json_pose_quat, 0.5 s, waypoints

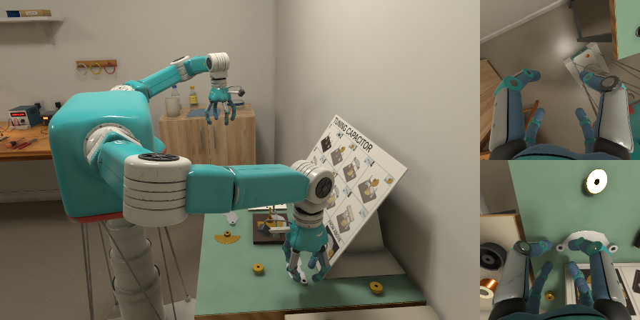R 401 -531 890, 0 -1 -100, 88 48 -1, 38, tips 0 -26 123, 26 0 123, 0 26 123, -26 0 123. L 401 161 1049, 0 0 -100, 17 -98 0, 80, tips 0 46 123, 47 0 124, 0 -47 124, -47 0 124. Base. Camera 123 -1006 1376, 26 88 -39, 95 -30 -3
{"right": {"position": [0.401, -0.531, 0.890], "rotation": [0.000, -0.508, -0.861, 0.003], "gripper": 0.038, "thumb": [0.000, -0.026, 0.123], "index": [0.026, 0.000, 0.123], "middle": [0.000, 0.026, 0.123], "ring": [-0.026, 0.000, 0.123]}, "left": {"position": [0.401, 0.161, 1.049], "rotation": [0.002, 0.996, 0.087, 0.001], "gripper": 0.080, "thumb": [0.000, 0.046, 0.123], "index": [0.047, 0.000, 0.124], "middle": [0.000, -0.047, 0.124], "ring": [-0.047, 0.000, 0.124]}, "base": [0.000, 0.000, 0.000]}

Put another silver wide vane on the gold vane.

{"right": {"position": [0.401, -0.532, 0.881], "rotation": [0.001, -0.517, -0.856, 0.003], "gripper": 0.036, "thumb": [0.000, -0.023, 0.123], "index": [0.024, 0.000, 0.123], "middle": [0.000, 0.024, 0.123], "ring": [-0.023, 0.000, 0.123]}, "left": {"position": [0.400, 0.161, 1.049]}}
